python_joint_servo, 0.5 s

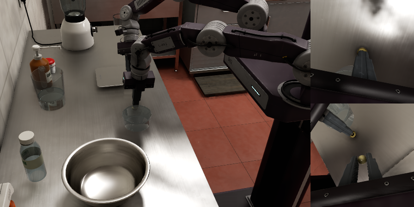R joints 32 71 59 35 73 72, 497 -293 84, 6 61 -79, 86 -44 -27, 20. L joints -37 81 35 4 55 126, 508 -163 35, 8 -13 -99, -100 -3 -8, 0. Torso joints 799. Camera 672 862 786, -19 -79 -59, -98 21 2
right.servo_j([0.564, 1.235, 1.038, 0.618, 1.267, 1.255])
right.gripper.move(0.020)
left.servo_j([-0.637, 1.415, 0.618, 0.072, 0.961, 2.200])
left.gripper.move(0.000)
torso.move(0.799)

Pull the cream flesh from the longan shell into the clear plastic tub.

right.gripper.move(0.019)
left.servo_j([-0.637, 1.397, 0.637, 0.072, 0.960, 2.200])
left.gripper.move(0.020)
